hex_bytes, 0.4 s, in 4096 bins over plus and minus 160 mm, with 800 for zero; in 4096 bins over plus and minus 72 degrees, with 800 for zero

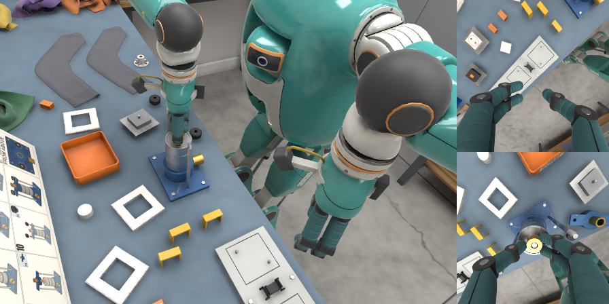R -45 487 470, 0 100 1, -6 -1 100, 19, tips 0 -18 145, 12 18 146, -12 18 146. L 165 386 216, 0 100 0, 32 0 95, 30, tips 0 24 145, 12 -24 147, -12 -24 147. Base. Camera 629, 9 75 66, 99 -12 0

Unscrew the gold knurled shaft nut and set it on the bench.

8188048008007FAD3ED2E8007F080180080E802800800800800800800800800800C1A800800800800800800800800800800800800
